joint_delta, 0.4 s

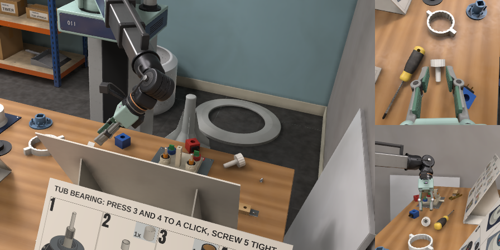R joints -38 79 118 128 -37 -97 -65, 630 289 71, 16 -63 -76, -97 -26 1, 34. Torso joints 663. Base. Camera 1582 765 752, -83 -20 -51, -28 96 8

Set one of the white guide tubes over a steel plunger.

R501491501501499502510500 B500500500
